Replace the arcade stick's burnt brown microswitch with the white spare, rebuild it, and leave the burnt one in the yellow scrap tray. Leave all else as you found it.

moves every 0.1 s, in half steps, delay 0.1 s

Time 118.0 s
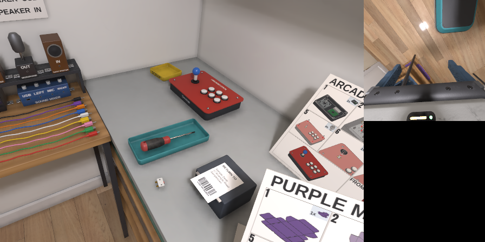C539 R530590120499600499400499495110e464481079

hold
R500494500
R500482500e500482500
R500466500e502464500
R500454500e500454500
R500448500e496454498
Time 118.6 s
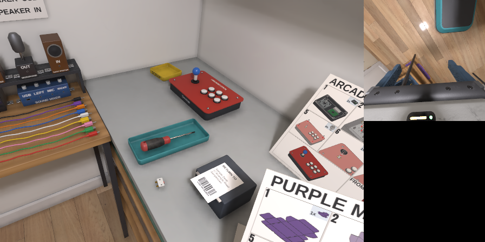C539 R530585120499600499400499495110e463477079

R500448500e496456498
R500454500e498458500
R500458500e500458500
R500460500e500458500
R500464500e502460502
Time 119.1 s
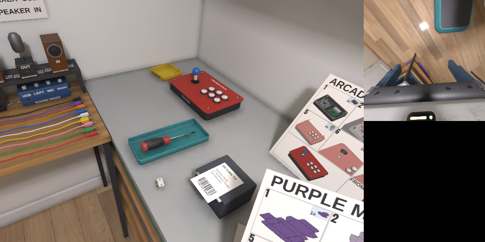C539 R530572120499600499400499495110e463465078

R500476500e505464505
R500490500
hold
hold
hold
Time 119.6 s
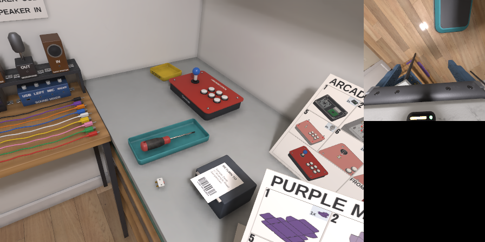C539 R530568120499600499400499495110e464459079

hold
hold
B503500501
B506500503
B510500506
B514500510
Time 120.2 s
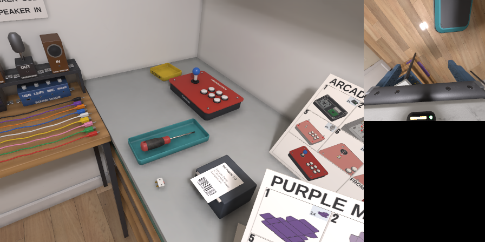C539 R530568122499600500400499495110e463459080

B518500514
R500500502 B522500517
B526500519
B529501522
B533501525
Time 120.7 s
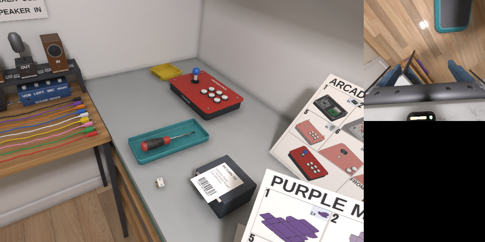C539 R527568134499600500400499493110e462459091

B536501528
R500500502 B539501530
B542502531
B545502534
B548502534
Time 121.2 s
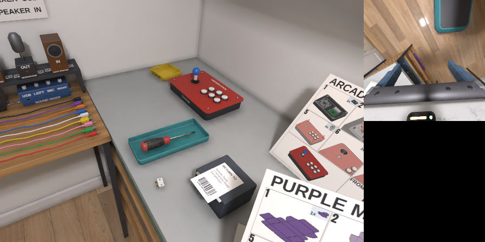C539 R520568160499600499401499486110e457459113

B550503535
B551503537
B553504537
B555504537
B556504537
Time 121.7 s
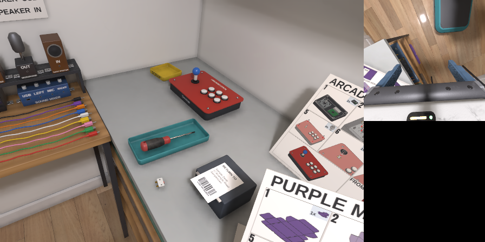C539 R506568195500600499403499476110e449459141

R498500502 B556504535
B557505535
B558505534
B558505532
B557505529
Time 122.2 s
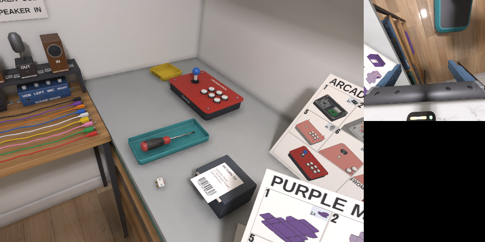C539 R485568233500600499406499465110e435459173

B556505528
B555505525
B554505524
B553505522
B551505521
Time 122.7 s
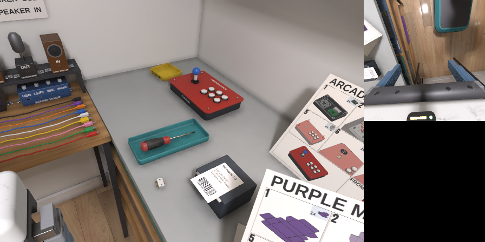C539 R461568268500600499411499454110e418459202

B549505520
B547505520
B545505519
B542505518
R502500498 B539506516
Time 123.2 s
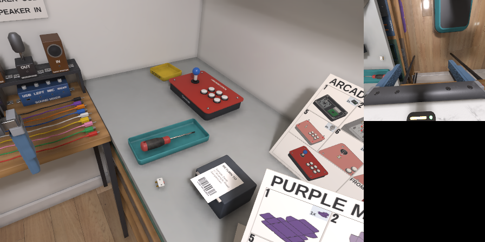C539 R438568296500600499416499446110e402459226

B537506514
B534506510
B530506508
B527506505
B523506502
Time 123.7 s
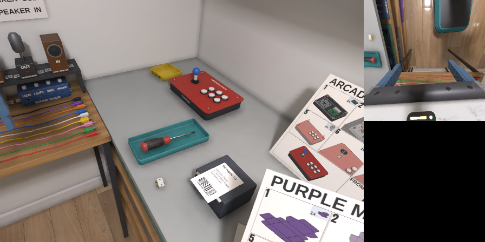C539 R419568315500600499420499440110e388459243

B519506500
B516506500
B512507500
B508507499
hold
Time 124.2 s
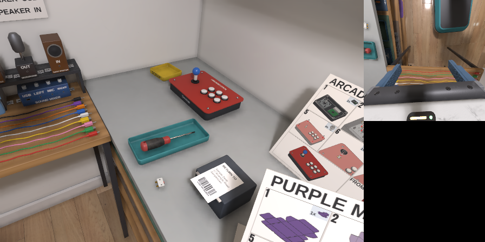C539 R411568323500600499421499438110e381459251

B502507497
B503507492
B506507484
B508507474
R500500502 B510507463
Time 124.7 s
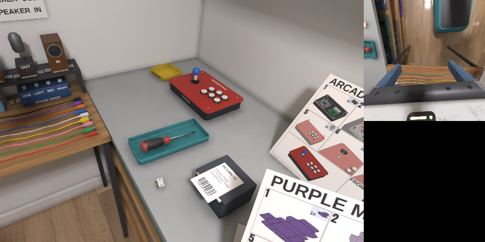C539 R411568324500600499421499438110e380459252

B512506452
R502500498 B515506441
B517505429
B519505420
R502498498 B521504410
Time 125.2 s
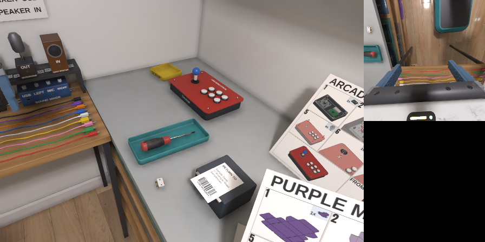C539 R416568327500600499416499445110e380459257

B523503400
B524502391
R500500500500502500500 B525501384
R500500496 B527499379
B529498374
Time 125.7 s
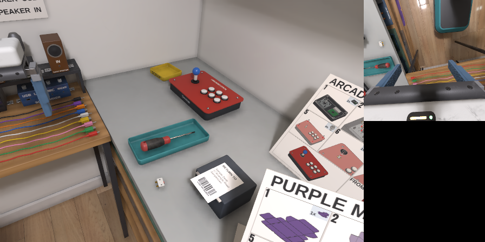C539 R432567326500600499407500464110e383459265

B528499371
B529497366
B533492367
R507504507 B534493370
B530497377
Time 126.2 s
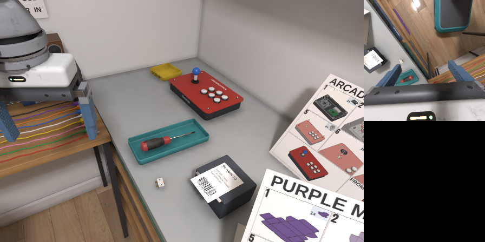C539 R457567316500600500400500495110e391459275

B531493376
R500498498 B536487389
B533494400
B531497399
B533491400
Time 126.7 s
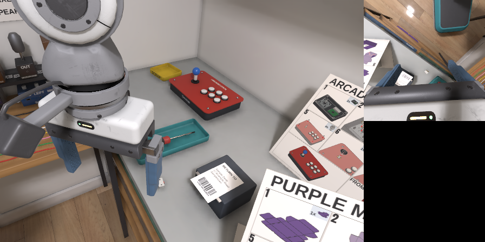C539 R481569297498600499405498531110e402459280

B532490408
R513510506 B527497418
B526494415
B529488429
B525492437
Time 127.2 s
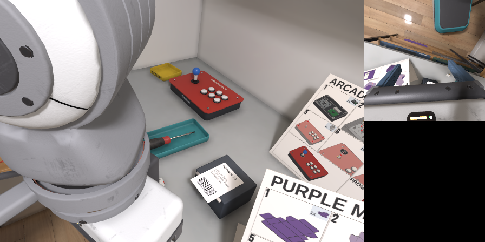C539 R489566271501600500421500561110e414459282

B522496440
B522491444
B520490449
R514508500500498502500 B516494453
B514492452
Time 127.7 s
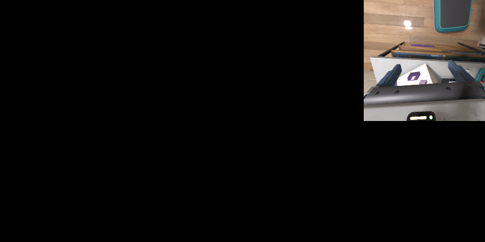C539 R500569254499600500437499578110e425459283

B514489461
B511490464
B508491467
B508489473
B507488479
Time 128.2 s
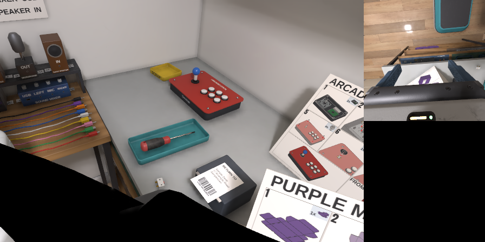C539 R497567243499600500449500586110e430459282

R506504501 B503489486
B501489490
hold
R504502498
hold
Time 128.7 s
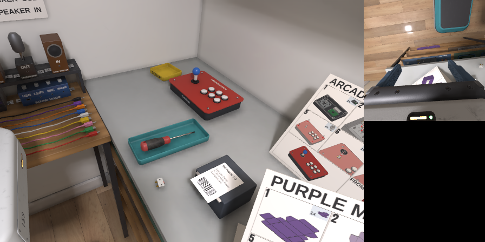C539 R497567240500600500452500588110e431459282

hold
hold
hold
hold
hold
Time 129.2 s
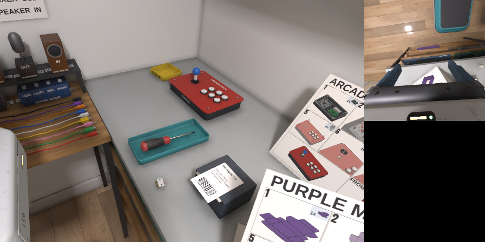C539 R498568240499600500452500588110e431459282

hold
B500500500
B504500500
B514500500
B525500501
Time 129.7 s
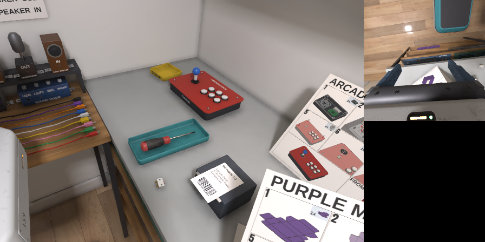C539 R498567240500600500452500588110e432459282

B534501505
B540502506
B543502506
B541502507
B536502507
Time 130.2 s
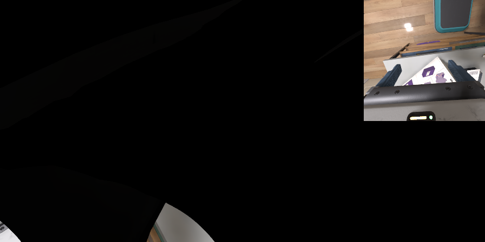C539 R516568249499600500453500588110e448459290

B527502507
B516502505
hold
hold
hold
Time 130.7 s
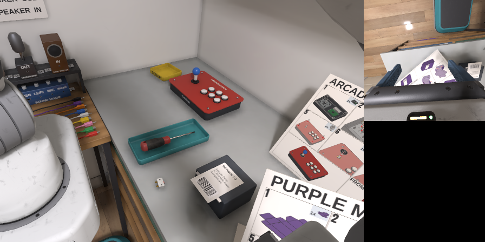C539 R525568254499600500452500588110e458459296

hold
hold
hold
hold
hold
R500474502 B500500500
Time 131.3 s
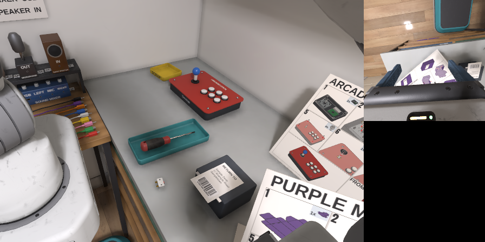C539 R525568254499600500452500588110e458459296

R500452504500500500476
R497456510500502500500
R496474516500504500500
R494492532500506500500
R490504551500510500500
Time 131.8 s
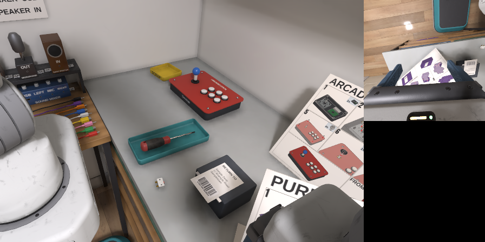C539 R524560256499600500454500589101e454457299

R483516581500518500500
R478526606500522500500
R478530618500524500500
R480532620502524500500
R484532619502526500500
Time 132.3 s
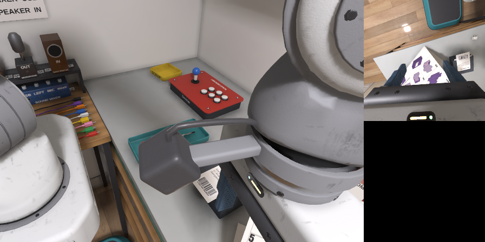C539 R520563276499600499466501594086e447455307

R486532619502526500500
R486532619502524498500
R488534619502524498500
R490532622502526500500
R494532622502526500500
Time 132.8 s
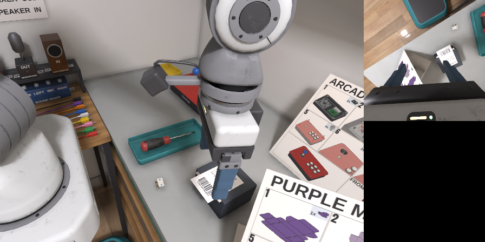C539 R516573311500600499492501600086e444455312

R498532623504526500500
R498534623504526500500
R502534621502524500500
R504532621502524498500
R506532623502526500500
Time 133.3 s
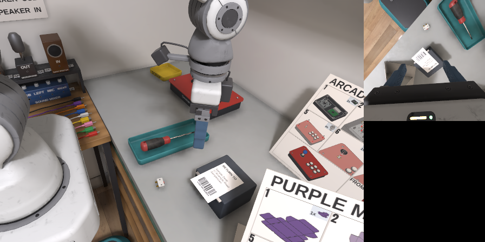C539 R515582343499600499516501599086e454457321

R508532624502526500500
R512534622502526500500
R512532622504526500500
R514532620504526500500
R518532621502524500500
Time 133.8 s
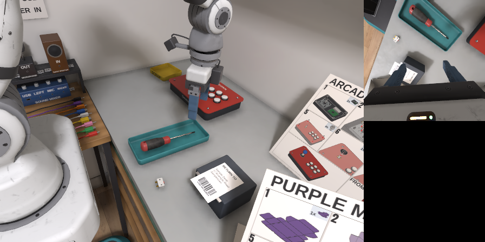C539 R517591375499600499539501592086e466463338

R520534621502524500500
R522534621502526498500
R524532620502526498500
R526532620502526500500
R530532620502524500500
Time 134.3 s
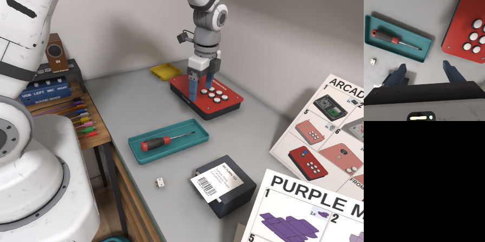C539 R522599407500600499559501580086e475476359

R532532621502524500500
R532532619502526500500
R535534617502526498500
R537534613502524498500
R536532605502522500500
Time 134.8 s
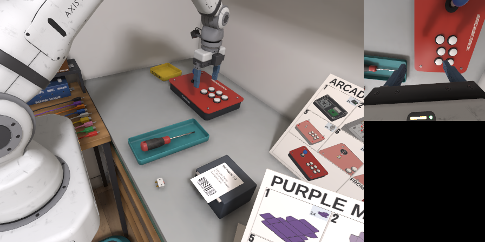C539 R530608439500600499577501564086e482497378

R528532574502516500500
R515534542500508498500
R508538519
R503542506502502500500
R504528500
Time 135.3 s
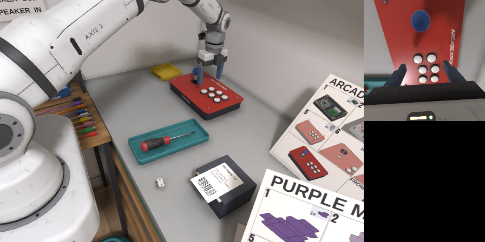C539 R535617456500600499584500554086e486518388

R502510500
hold
hold
R503506494
R503514488
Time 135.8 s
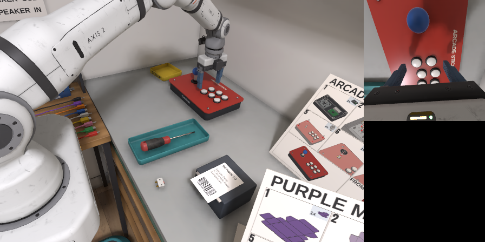C539 R536621456500600500584500554086e487520389

R503526490
R500532498
R500528500
R500518500
R500506500
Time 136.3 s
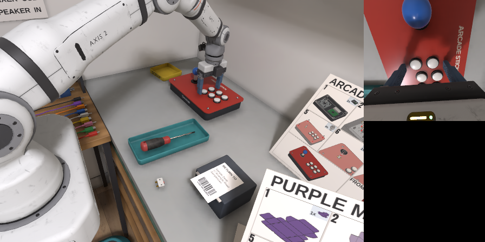C539 R536628455499600500584500554086e488523389

hold
R500502500500498498460
R500502500500498498460
R500502500500500500460
R502502502500500500460
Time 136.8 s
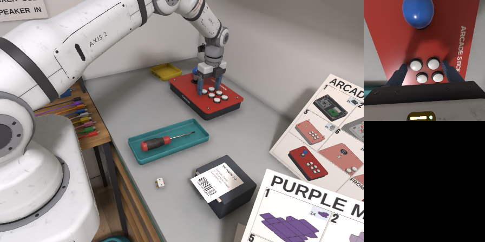C539 R536628454500600500584500555077e488523390

R500502500500500500490
R500502500500500500490
R500502500500500500490
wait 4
R496502502
R491502505
R487502507
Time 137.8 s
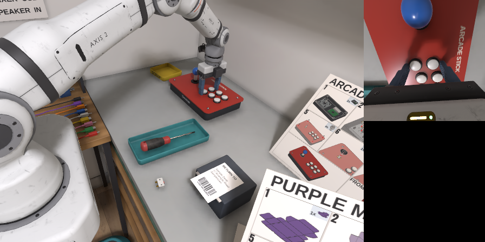C539 R536628455500600499584500554071e488523390

R485502508
R483502508
hold
hold
hold
hold
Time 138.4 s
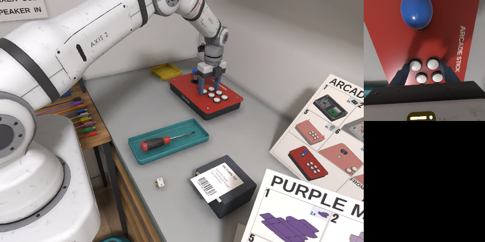C539 R536628455501600498584500554071e488523390

R483498508
R483496506
R481492506
R483490504
hold
hold
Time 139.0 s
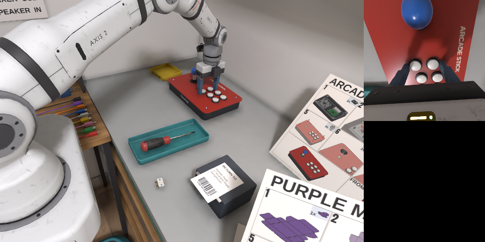C539 R535628455500600499584500554071e487522390

hold
R474490513502500500500
R457490521502502500500
R443490526
R439490521504500504500
R437492509503500506500
